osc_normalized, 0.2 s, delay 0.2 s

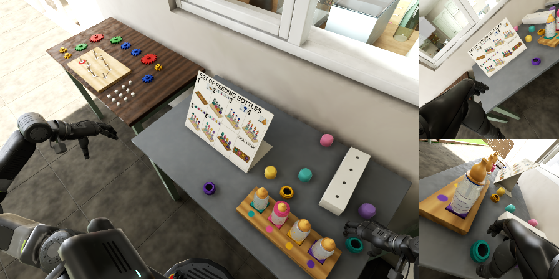R 462 -488 52, 0 0 -100, 44 90 0, 72, tips 15 3 124, 24 90 125, 6 90 125, -10 40 66, -21 39 59. L 330 432 293, 0 -1 -100, -94 34 0, 96, tips 15 12 123, 21 -106 124, 4 -106 125, -13 -107 122, -28 -104 102. Base. Camera 97 -199 974, 49 33 -81, 45 -89 -10

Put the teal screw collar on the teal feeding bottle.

[0.007, 0.000, -0.101, 0.000, 0.000, 0.000, -0.25, 0.000, 0.007, 0.000, 0.000, -0.012, 0.000, 0.000, -0.014, 0.000, 0.000, 0.000, 0.000, 0.000, 0.000, 0.000, 0.000, 0.000, 0.000, 0.000, 0.000, 0.000, -1.00, 0.000, 0.000, 0.000, 0.000, 0.000, 0.000, 0.000, 0.000, 0.000, 0.000, 0.000, 0.000, 0.000, 0.000, 0.000, 0.000, 0.000, 0.000]
